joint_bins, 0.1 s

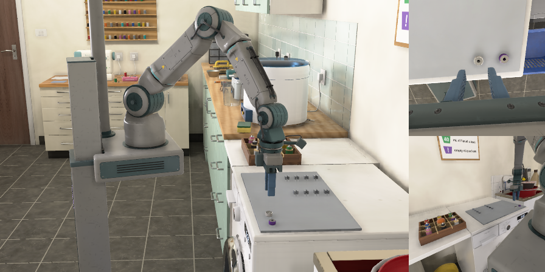R joints 43 41 -15 102 17 39 -54, 359 -423 92, 0 0 -100, -24 -97 0, 35. Torso joints 605. Base. Camera -198 -1643 624, 27 93 -27, 96 -28 0

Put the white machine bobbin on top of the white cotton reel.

130 131 129 128 129 125 126 82 128 128 128 128
